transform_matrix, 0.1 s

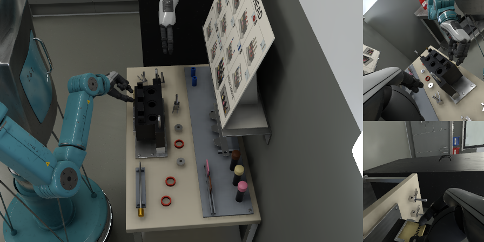R 377 82 108, 67 0 -74, 0 100 1, 14, tips 15 26 124, 15 65 126, 6 44 63. L 509 226 217, 0 0 -100, 0 100 0, 96, tips 15 12 123, 21 -106 124, 4 -106 125. Base. Camera 447 -846 1075, 7 64 -77, 100 -9 2
right matrix: -0.745 0.003 0.667 0.377 0.008 1.000 0.004 0.082 -0.667 0.008 -0.745 0.108; gripper: 0.014; thumb: 0.015 0.026 0.124; index: 0.015 0.065 0.126; middle: 0.006 0.044 0.063
left matrix: -1.000 0.004 0.000 0.509 0.004 1.000 0.001 0.226 0.000 0.001 -1.000 0.217; gripper: 0.096; thumb: 0.015 0.012 0.123; index: 0.021 -0.106 0.124; middle: 0.004 -0.106 0.125
base: 0.000 0.000 0.000

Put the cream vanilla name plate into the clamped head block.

right matrix: -0.746 0.003 0.666 0.377 0.007 1.000 0.004 0.082 -0.666 0.007 -0.746 0.107; gripper: 0.000; thumb: 0.016 0.035 0.122; index: 0.017 0.056 0.123
